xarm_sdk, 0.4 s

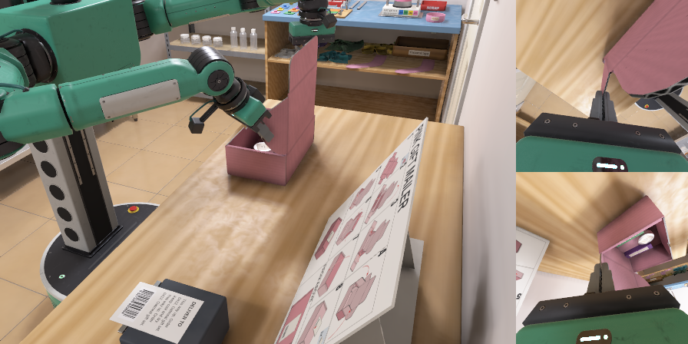R 695 -157 155, 31 50 -81, -85 53 1, 2. L 698 161 200, -1 1 -100, -85 -53 0, 2. Base. Camera 994 -895 567, -34 77 -54, 92 38 -3
right.set_servo_cartesian([695.1, -157.2, 154.6, 179.4, 36.1, -122.3])
right.set_gripper_position(18)
left.set_servo_cartesian([697.9, 161.3, 200.2, 179.8, 0.6, -57.7])
left.set_gripper_position(16)
base.move(0.0, 0.0, 0.0)

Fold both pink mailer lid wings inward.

right.set_servo_cartesian([680.0, -144.4, 154.5, 179.6, 36.2, -139.6])
right.set_gripper_position(24)
left.set_servo_cartesian([683.8, 150.2, 200.2, 180.2, 0.2, -40.0])
left.set_gripper_position(22)
base.move(0.1, 0.0, 0.0)
